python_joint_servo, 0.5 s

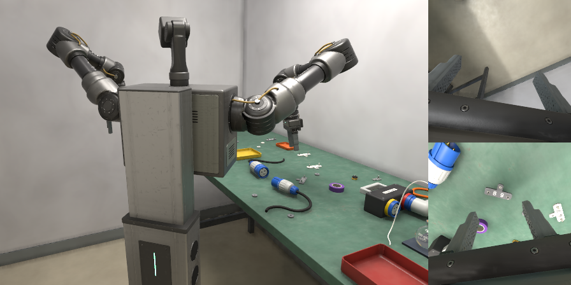R joints 130 42 -130 126 -74 15 -123, 427 -356 154, -2 -17 -99, 95 31 -7, 67. L joints -15 130 5 132 -54 20 146, 352 449 179, 0 0 -100, 0 100 0, 110. Torso joints 712. Base. Camera -883 -416 522, 92 29 -27, 30 -95 0
right.servo_j([2.264, 0.729, -2.277, 2.203, -1.290, 0.265, -2.154])
right.gripper.move(0.067)
left.servo_j([-0.254, 2.274, 0.089, 2.305, -0.936, 0.348, 2.546])
left.gripper.move(0.110)
torso.move(0.712)
base.move(0.000, 0.000, 0.000)

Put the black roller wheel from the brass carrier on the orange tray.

right.servo_j([2.236, 0.870, -2.427, 1.885, -1.353, 0.203, -2.248])
right.gripper.move(0.055)
